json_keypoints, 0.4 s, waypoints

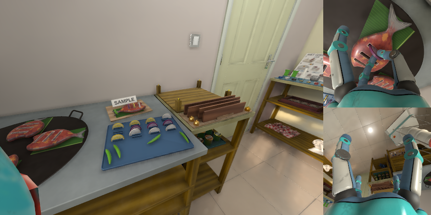R 301 -379 424, 0 0 -100, 0 100 0, 126, tips 0 -73 123, 72 0 123, 0 72 123, -72 0 123. L -81 728 45, 0 0 -100, -76 65 0, 5, tips 0 9 123, 75 0 121, 0 -9 123, -75 0 122. Base. Head 40 27. Camera 145 59 334, 68 57 -45, 64 -77 0
{"right": {"points": [300.7, -378.8, 543.8, 300.6, -451.9, 423.8, 300.5, -305.8, 423.8], "thumb": [0.0, -72.6, 123.2], "index": [72.4, 0.0, 123.3], "middle": [0.0, 72.4, 123.3], "ring": [-72.4, 0.0, 123.3]}, "left": {"points": [-80.8, 728.7, 164.6, -90.0, 736.3, 44.6, -71.2, 720.4, 44.7], "thumb": [0.0, 9.4, 122.7], "index": [75.1, 0.0, 121.4], "middle": [0.0, -8.6, 123.1], "ring": [-75.4, 0.0, 121.7]}, "base": [0.0, 0.0, 0.000], "head": [0.698, 0.471]}

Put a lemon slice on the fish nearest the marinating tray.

{"right": {"points": [300.5, -378.9, 543.8, 300.4, -452.0, 423.8, 300.4, -305.9, 423.9], "index": [72.3, 0.0, 123.3]}, "left": {"points": [-36.2, 707.4, 196.1, -48.7, 721.8, 76.1, -23.3, 692.8, 76.1], "thumb": [0.0, 16.5, 122.8], "index": [90.8, 0.0, 112.1], "middle": [0.0, -16.2, 123.4], "ring": [-91.5, 0.0, 112.0]}, "base": [0.0, 0.0, 0.001]}
